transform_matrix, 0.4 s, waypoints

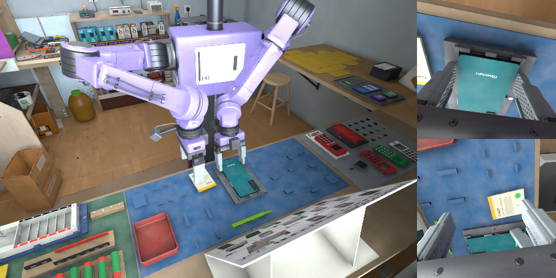R 488 -205 139, 0 0 -100, -99 -13 0, 94. L 410 -47 33, 22 2 -97, -12 99 0, 81. Base. Camera 954 -294 618, -75 22 -62, 28 96 0
right matrix: 0.130 -0.992 0.000 0.488 -0.992 -0.130 -0.002 -0.205 0.002 0.000 -1.000 0.139; gripper: 0.094
left matrix: -0.967 -0.124 0.223 0.410 -0.122 0.992 0.023 -0.047 -0.224 -0.005 -0.975 0.033; gripper: 0.081
base: 0.000 0.000 0.000

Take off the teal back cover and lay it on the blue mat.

right matrix: 0.132 -0.991 0.001 0.488 -0.991 -0.132 -0.002 -0.205 0.002 -0.001 -1.000 0.139
left matrix: -0.967 -0.124 0.223 0.410 -0.122 0.992 0.023 -0.048 -0.224 -0.005 -0.975 0.037; gripper: 0.060
